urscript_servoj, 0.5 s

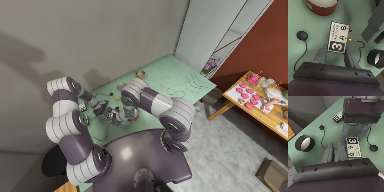R joints -42 20 58 95 141 43 9, 317 168 141, 18 73 -66, 96 -27 -4, 16. L joints 10 49 21 89 19 45 44, 391 196 84, -33 -30 -90, -91 37 21, 54. Torso joints 878. Base. Camera 12 -17 844, 54 -15 -83, -26 -97 0
servoj([-0.7304, 0.3517, 1.0047, 1.6505, 2.4690, 0.7484, 0.1595]) # right
rq_move(212) # right
servoj([0.1764, 0.8607, 0.3693, 1.5540, 0.3383, 0.7820, 0.7625]) # left
rq_move(108) # left
set_torso([0.878])
set_base([0.000, 0.000, 0.0000])

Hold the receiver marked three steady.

servoj([-0.7194, 0.4282, 0.9859, 1.5618, 2.4817, 0.7196, 0.1527]) # right
servoj([0.3998, 0.8092, 0.4133, 1.6659, 0.5597, 0.7896, 1.0852]) # left
rq_move(135) # left
set_base([0.000, 0.000, -0.0005])
